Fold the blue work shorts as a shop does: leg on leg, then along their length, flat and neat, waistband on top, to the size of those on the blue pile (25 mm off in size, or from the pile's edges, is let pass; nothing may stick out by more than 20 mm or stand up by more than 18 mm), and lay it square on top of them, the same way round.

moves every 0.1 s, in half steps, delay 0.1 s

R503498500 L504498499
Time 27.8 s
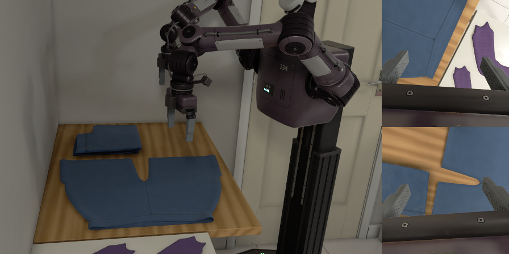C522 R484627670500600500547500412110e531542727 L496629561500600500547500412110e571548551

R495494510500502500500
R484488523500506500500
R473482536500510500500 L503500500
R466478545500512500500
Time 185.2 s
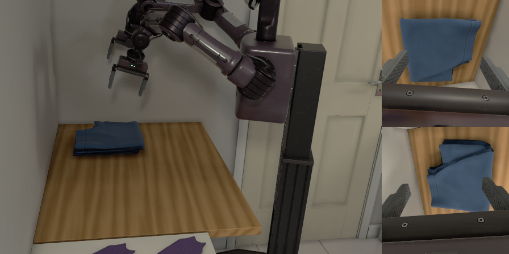C522 R429618732467594505593532517110e526556744 L441632670473596504405473484110e492553600

R490466504 L492480483
R494480500 L496488487
L500494494
hold
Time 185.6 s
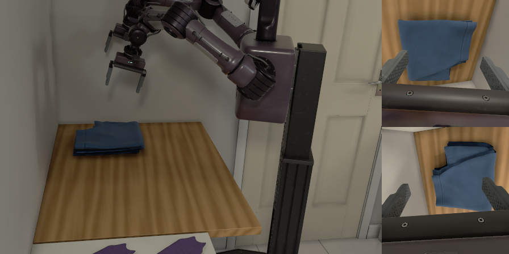C522 R427612733467594506593532517110e524554740 L439628667473596505405474484110e494550598

hold
hold
hold
hold
R504500496
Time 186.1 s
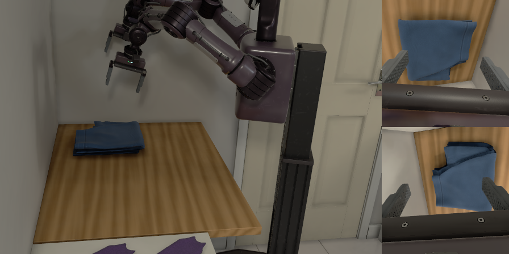C522 R427612733467594506593532516110e524554740 L439628667473596504405474484110e494550599

hold
hold
hold
R499506493503494500500
R493514487507488502494
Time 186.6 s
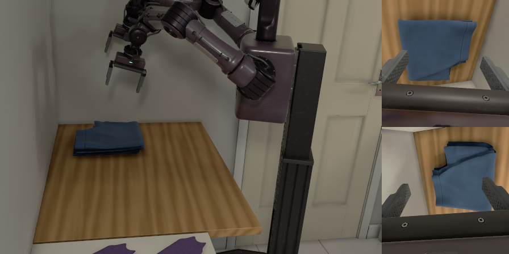C522 R427613733467594506593532517110e524554740 L439628667473596504405474484110e494550599

R491520484508484503500
R489522483510482502490
R489524483510482502500
R488526481511480503495
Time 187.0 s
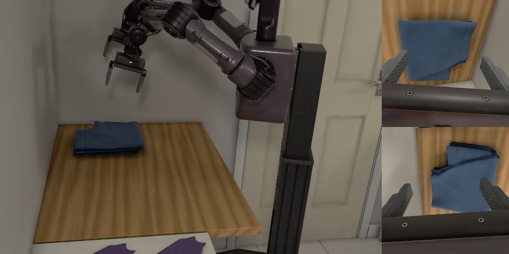C522 R425617730465593507590532529100e523555739 L439628667473596504405474484110e494550599

R485528481511478503500
R484530480511476503495
R484532480513476505500
R484536477513476505494
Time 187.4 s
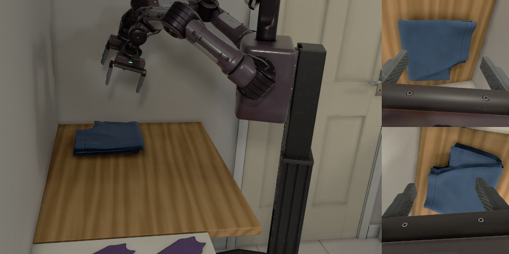C522 R421623726462592509584530546090e520557738 L439628667473596504405474484110e494550599

R482538478513474505500
R481538477513472505494
R481540477515472505500
R480540478515472505494
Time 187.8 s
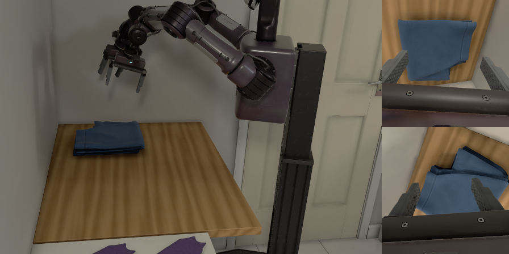C522 R416632722457590510572527564078e518560737 L439628667473596504405474484110e494550599

R480542478515472505500
R480542478515472505494
R480546478515470505500
R478546479514470506494e478540491
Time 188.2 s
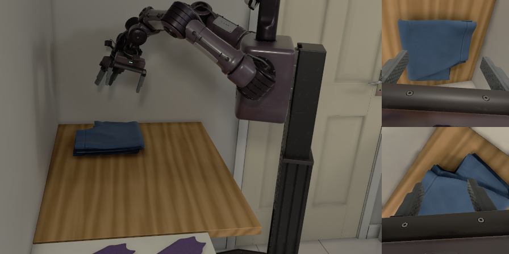C522 R411642718453587511555520581066e514564734 L439628667473596504405474484110e494550599

R478546479514470506500e478540488
R479546481515472505494e478538482
R480546478515472505500e479542484
R478544479513472505494e481544485
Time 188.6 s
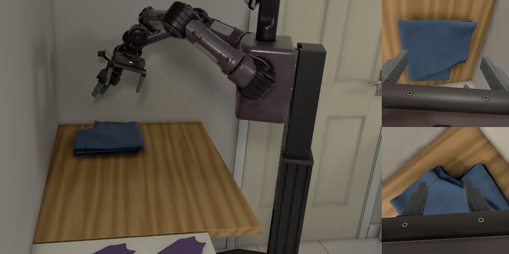C522 R405653714447585509534511593054e510571732 L439628667473596504405474484110e494550599

R479544481508474506500
R481544482504476507500
R481544482501478507500
R482544481500480506500e488552490
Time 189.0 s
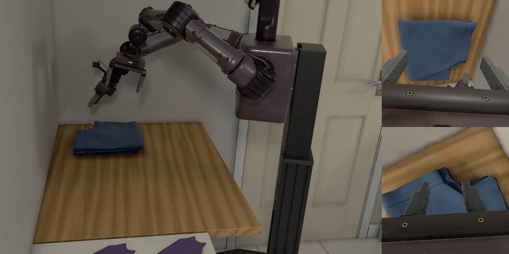C522 R400663710443582504515505599048e507579730 L439628667473596504405474484110e493550599

R484542482500482506500e489552488
R484542485500482506500e488546481
R484538485500482506500e489544483
R486536485500484506500
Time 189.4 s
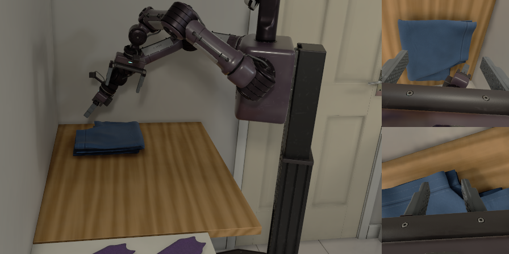C522 R395673706440580495500506600048e505588728 L439628667473596504405474484110e494550599

R489536485500484506500
R491530487500486503500
R490528490500488503500
R492524491500490506500
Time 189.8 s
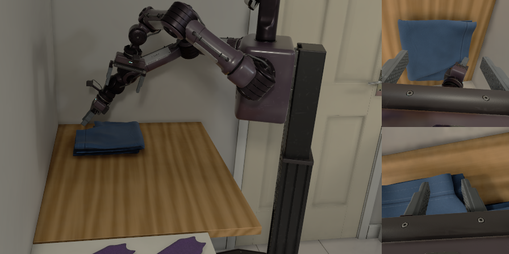C522 R392682704439578488487505599048e504596725 L439628667473596504405474484110e494550599

R497514494500494503500
hold
hold
hold
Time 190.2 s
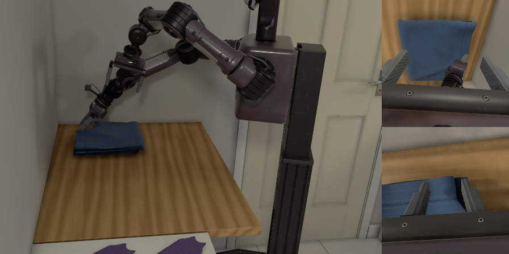C522 R390685702438577484482505598048e503600722 L439628667473596504405474484110e494550599

hold
hold
R504496502
hold
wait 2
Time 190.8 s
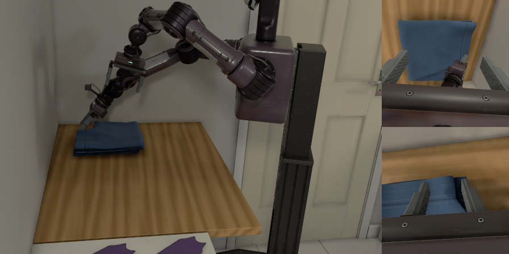C522 R390685703438577485482505598048e503599723 L439628667473596504405474484110e494550599

R504498499
R504502499
R504504499
R504506499
R503506500
R504508499
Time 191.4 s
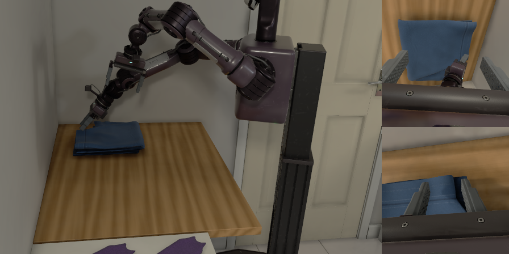C522 R390687703438577485482505598048e503601722 L439628667473596504405474484110e494550599

R506508500
R504508502
R503508500
R504508499
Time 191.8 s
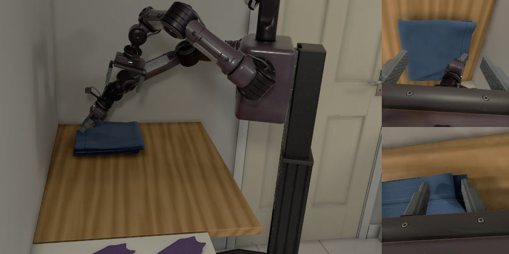C522 R390689703438577485482505598048e503602721 L439628667473596504405474484110e494550599

R504508499
R503508500500500500497
R504506499
R504506499
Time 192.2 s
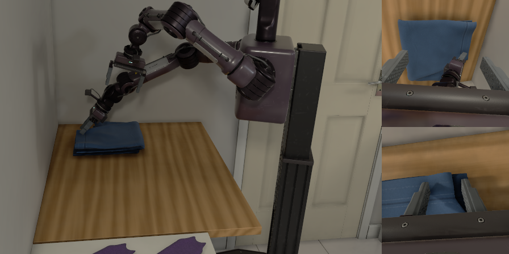C522 R390691703438577485482505598048e503605720 L439628667473596504405474484110e494550599

R504506499500500500508
R506506500
R504498499
hold
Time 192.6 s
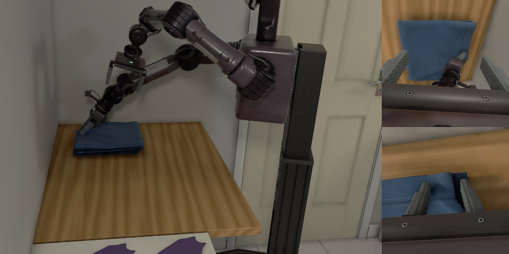C522 R390692703438577484482506598045e503606719 L439628667473596505405474484110e494550599

hold
hold
hold
hold
hold
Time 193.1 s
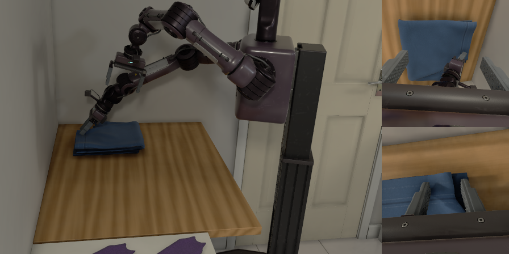C522 R390692703438577484482506598046e503606719 L439628667473596504405474484110e494550599

R506500500
hold
hold
R506502500501500501496
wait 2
R504502502
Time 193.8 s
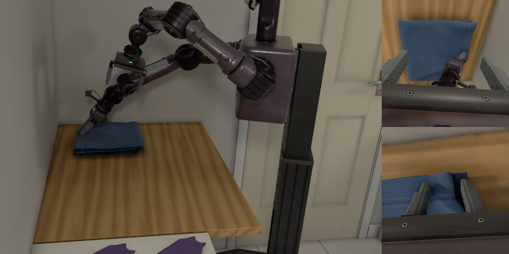C522 R390692703437576485482505598046e503606719 L439628667473596505405474484110e494550599

hold
R504500502501500499496
R506500503
hold
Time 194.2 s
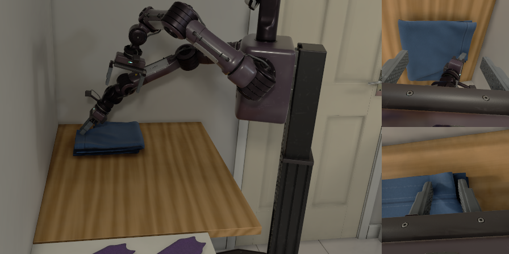C522 R390692703438577484482505598038e503606719 L439628667473596505405474484110e494550599

hold
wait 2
R504502504500502500496
hold
hold
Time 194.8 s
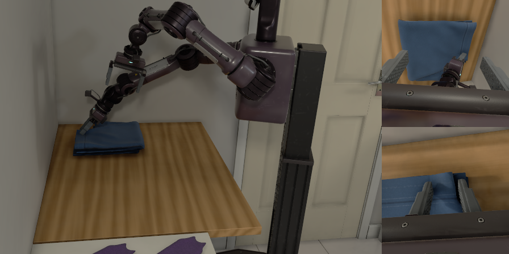C522 R390692703437576484482506598038e503606719 L439628667473596505405474484110e494550599

hold
hold
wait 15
R504500504501500499496
hold
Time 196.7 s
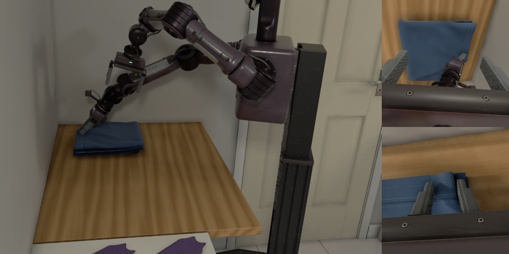C522 R390692703437576484482506598035e503606719 L439628667473596505405474484110e494550599

R505502506
R505502506503500500495
hold
R505502506
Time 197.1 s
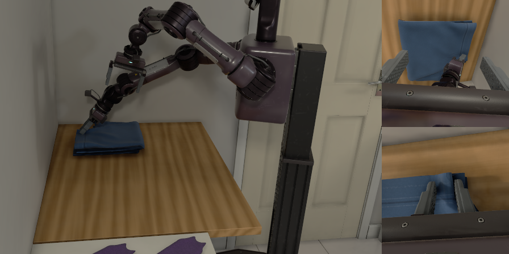C522 R390692704438577484482506598028e503606719 L439628667473596505405474484110e494550599

hold
hold
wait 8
R505486506
R507472504
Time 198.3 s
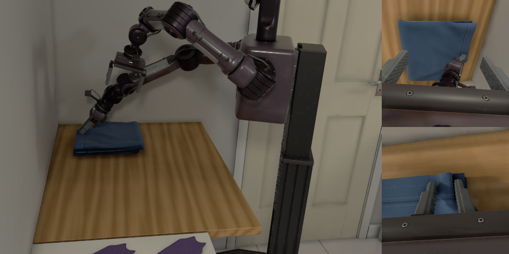C522 R390691704438577485482505598027e503605720 L439628667473596505405474484110e494550599

R506460503500502500500e502486514
R507454499500502500500e502482514
R511452500501502499500e500472511
R511450498503500497500
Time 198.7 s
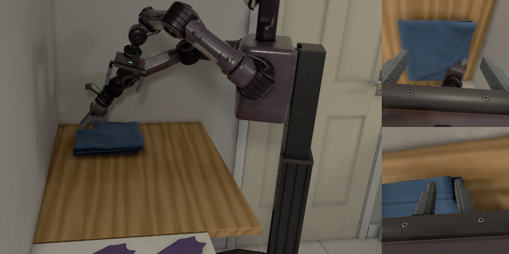C522 R390684705438577485483505598027e504601724 L439628667473596504405474484110e494550599

R511448500503500494500
R513448502502500493512
R515444502502500493500
R518442502503500494524
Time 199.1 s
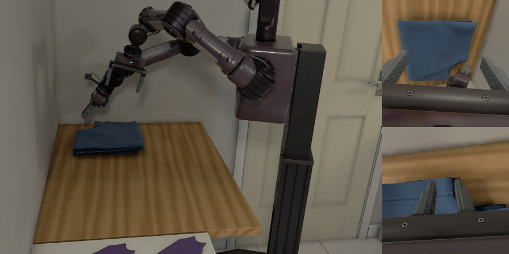C522 R393671705441580487484504599031e505590728 L439628667473596504405474484110e494550599

R521440502503500494500
R524442502503498494517
R525440504502498493500
R527440508502500493512
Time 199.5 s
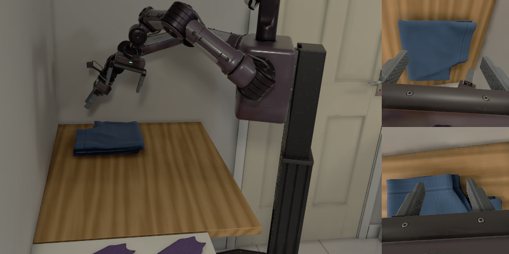C522 R397658706445583488483503598063e507580732 L439628667473596504405474484110e494550599

R528440507503500494500
R531442507503500494512
R534444507503500492500
R535446508503500492511
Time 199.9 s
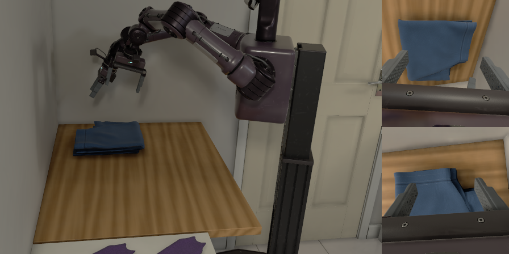C522 R402647708448585489483502599087e510574734 L439628667473596504405474484110e494550599

R537446507502500493500
R536448510503500494512
R538452511503500494500e517466503
R538454508502500493500
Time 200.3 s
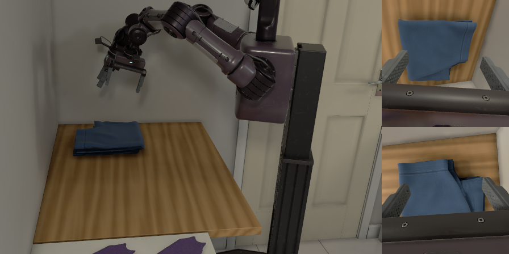C522 R410636710452587491483501599110e515566737 L439628667473596504405474484110e494550599

R538456508503500494500
R537460507503500494500
R534464507502500496500
R532468508502500496500
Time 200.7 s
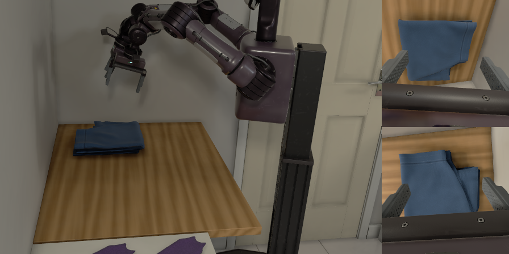C522 R417626712456589492483500599110e520559739 L439628667473596504405474484110e494550599

R529472508502500496500
R525476507502500496500
R517486501
hold
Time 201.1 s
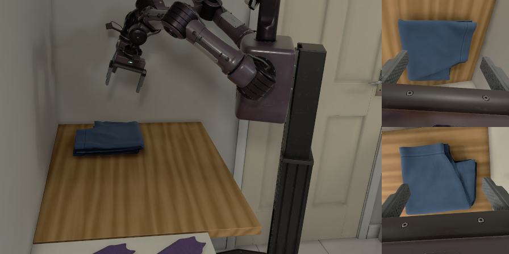C522 R423621714458591493483500599110e524556742 L439628667473596504405474484110e494550599

hold
hold
hold
hold
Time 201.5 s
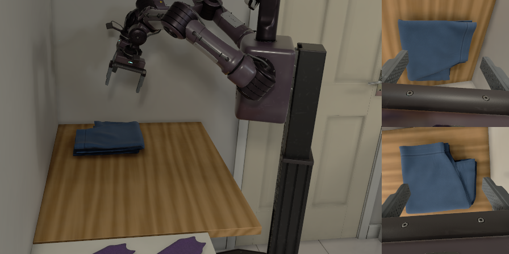C522 R423621714459591493483500599110e524555742 L439628667473596504405474484110e494550599

R502498496
hold
hold
hold
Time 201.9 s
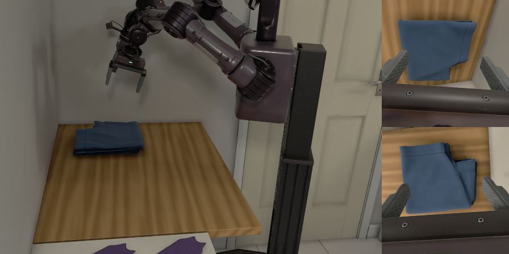C522 R423621714459591493483500599110e524555741 L439628667473596504405474484110e494550599

hold
hold
hold
hold
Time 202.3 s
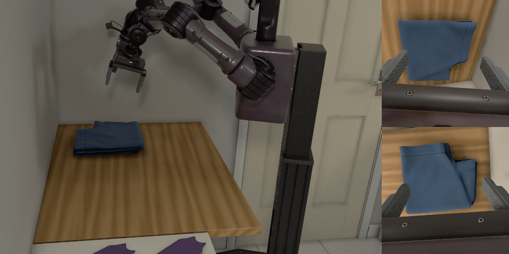C522 R423621714459591493483500599110e524555741 L439628667473596504405474484110e494550599

done
